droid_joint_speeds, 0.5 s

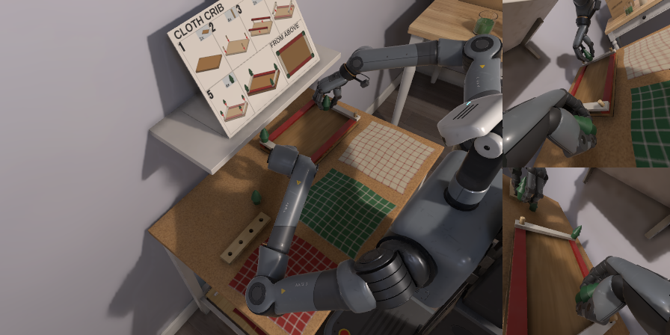R joints 92 87 -102 97 129 -36 -35, 617 -328 91, 4 5 -100, 72 69 7, 19, tips 17 28 123, 25 64 125, 6 63 125, -14 43 56. L joints 40 40 -40 124 51 -76 19, 516 0 95, 3 -5 -100, -62 78 -5, 19, tips 17 -28 123, 25 -64 125, 6 -63 124, -13 -42 57. Torso joints 554. Base. Camera 15 584 1058, 49 -41 -77, -72 -69 -9

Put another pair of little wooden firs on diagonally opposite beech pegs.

[-0.26, -0.51, 0.30, -1.11, 0.38, -0.51, -0.67, 0.96, 0.000, -0.002, 0.002, 0.000, 0.000, 0.000, 0.000, 0.000, 0.000, 0.000, 0.000, 0.000, 0.19, -0.28, -0.22, -0.21, -0.19, 0.00, 0.16, 0.96, 0.000, 0.000, 0.000, 0.000, 0.000, 0.000, 0.000, 0.000, 0.000, 0.000, 0.000, 0.000, 0.000, 0.000, 0.000, 0.000]
